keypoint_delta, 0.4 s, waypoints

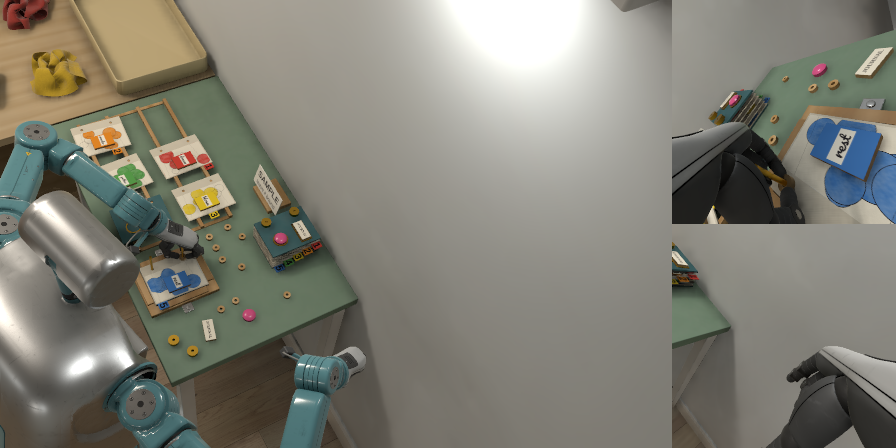R 197 1491 629, 0 100 0, 77 0 64, 72, tips 15 -12 123, 16 106 124, 6 44 74. L -181 1649 992, 0 100 0, -100 0 -9, 5, tips 17 -32 106, 18 -60 108, 6 -43 69. Base. Camera 1665, 10 82 56, 99 -12 0

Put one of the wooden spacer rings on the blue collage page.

R500500500503499503496499497t500500500i500500500m500500500 L500500500496500500505500501t500504500i500497499m500500501 B500500500
